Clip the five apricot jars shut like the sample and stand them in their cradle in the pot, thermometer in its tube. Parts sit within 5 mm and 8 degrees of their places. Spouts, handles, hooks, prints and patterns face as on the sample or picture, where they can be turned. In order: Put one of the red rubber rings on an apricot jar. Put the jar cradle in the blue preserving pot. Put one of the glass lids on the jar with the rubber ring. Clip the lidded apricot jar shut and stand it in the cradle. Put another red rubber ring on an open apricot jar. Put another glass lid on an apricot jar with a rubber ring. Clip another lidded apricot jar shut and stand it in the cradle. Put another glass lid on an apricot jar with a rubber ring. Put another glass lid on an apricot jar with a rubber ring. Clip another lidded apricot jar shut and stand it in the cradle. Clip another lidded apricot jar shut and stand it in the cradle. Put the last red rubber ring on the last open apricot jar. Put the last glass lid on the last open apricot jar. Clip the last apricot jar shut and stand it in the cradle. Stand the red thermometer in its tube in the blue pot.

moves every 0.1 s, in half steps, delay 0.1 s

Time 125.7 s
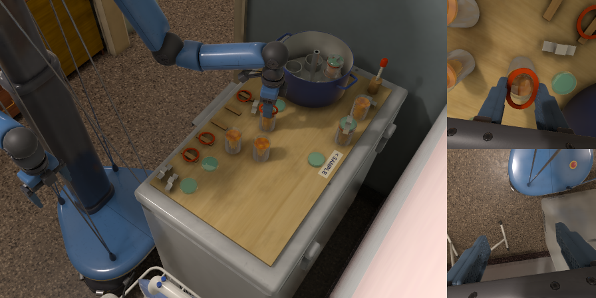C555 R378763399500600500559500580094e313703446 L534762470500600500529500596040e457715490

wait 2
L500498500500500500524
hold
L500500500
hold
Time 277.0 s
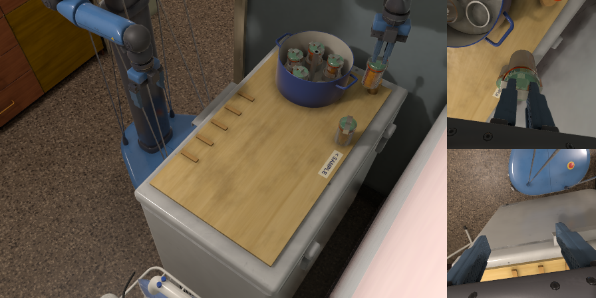C555 R439755481500600500560500580094e375694528 L612721482495599485596500472017e549668536

hold
L498496500
L494496504
L484498514500498500500
L467502525500496500500
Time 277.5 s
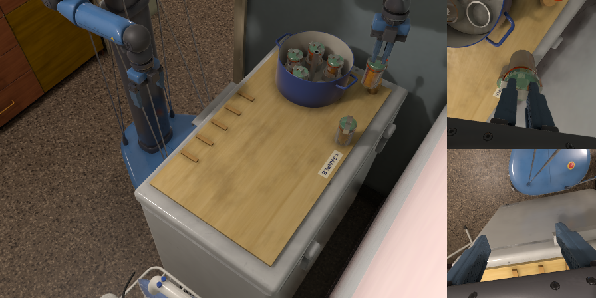C555 R439755481500600500560500580094e375694528 L612720483495599485596500472017e549669537

L447504542500492500500
L432506554498490500500
L424508560492490498500
L424510560488492496500
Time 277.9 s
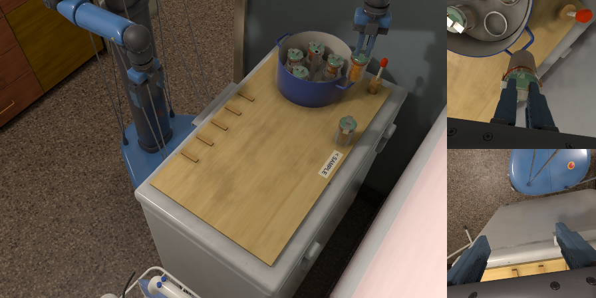C555 R439755481500600500560500580094e375694528 L600722492497599483598499478017e540685544

L428516556488496494500
L441526546492504496500
L463540531502524500500
L482548515510540502500
